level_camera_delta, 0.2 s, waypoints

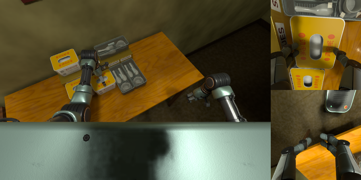R 360 688 249, -1 100 0, -99 -1 -10, 23, tips 0 -20 146, 12 19 147, -12 19 147. L -242 723 419, 0 100 0, 49 0 -87, 95, tips 0 57 146, 12 -55 146, -12 -55 146. Base. Head 0 65. Camera 833, 0 91 41, 100 0 0

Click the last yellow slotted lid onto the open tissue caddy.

R501499497500500500499t500499500i500500500m500500500 L501498497500500500503t500501500i500498500m500499500 B500500500
